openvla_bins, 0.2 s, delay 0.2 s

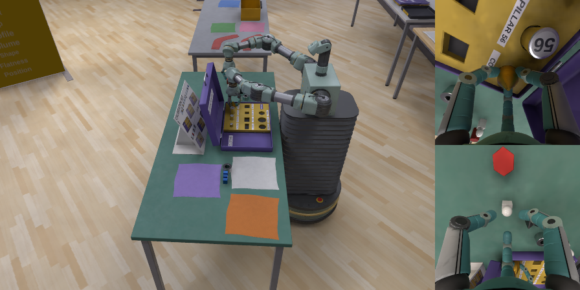R 88 -492 2477, 4 76 65, 83 34 -44, 46, tips 0 -31 146, 27 15 147, -27 15 147. L 107 -282 2306, 3 75 66, -56 56 -61, 32, tips 0 24 147, 20 -12 146, -21 -11 146. Base. Camera 1354, -4 -75 -66

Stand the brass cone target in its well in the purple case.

128 128 128 128 128 128 82 128 128 128 128 128 128 128 128 128 128 127 127 128 128 128 31 128 128 128 129 129 129 128 128 128 128 128 128
